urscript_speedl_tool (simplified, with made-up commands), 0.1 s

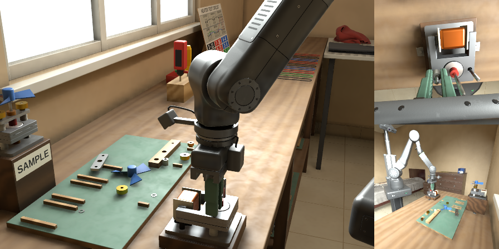R 46 373 608, 0 100 0, 35 0 94, 14. Base. Camera 466, 0 35 94, 100 0 0

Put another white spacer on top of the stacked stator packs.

speedl(in_tool([-0.001, 0.007, 0.000, 0.00, 0.00, 0.00]), a=5)
rq_move(189)
set_base([0.000, 0.000, 0.00])
